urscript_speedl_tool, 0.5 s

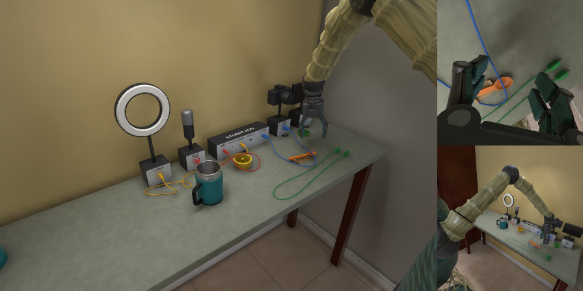R 388 532 979, 13 99 -4, 93 -13 -34, 75. Base. Camera 624, -2 51 86, 100 4 0

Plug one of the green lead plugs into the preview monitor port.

speedl(in_tool([0.030, 0.173, 0.055, 0.23, -0.07, 0.89]), a=5)
rq_move(84)
set_base([0.000, 0.000, 0.000])
